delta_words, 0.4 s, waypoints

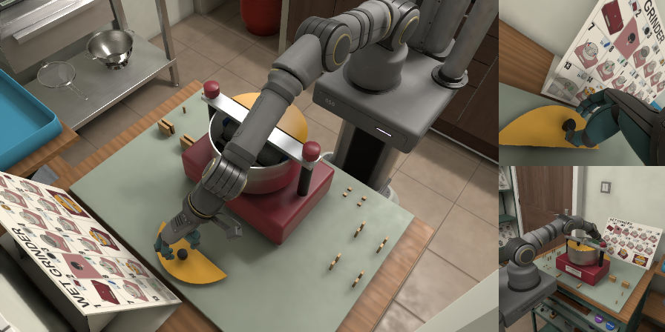R -136 760 343, 0 100 0, -94 0 -34, 35, tips 13 16 105, 20 63 106, 6 63 105. Base. Camera 828, 0 81 59, 100 0 0

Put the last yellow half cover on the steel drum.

R left 3 down 27 away 1 tipaway 0 close 1t500500500m500500500 B500500500
